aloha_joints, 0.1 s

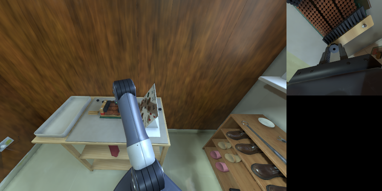R joints 25 55 58 0 66 136, 585 -245 928, 0 0 -100, 33 -94 0, 29. Torso joints 527. Base. Camera 1 89 1566, 54 -58 -61, -73 -68 0
[0.436, 0.965, 1.018, -0.004, 1.159, 2.370, 0.26, 0.527, 0.000, 0.000, 0.000]

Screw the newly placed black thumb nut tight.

[0.436, 0.961, 1.028, -0.001, 1.143, 2.743, 0.00, 0.527, 0.000, 0.000, 0.000]
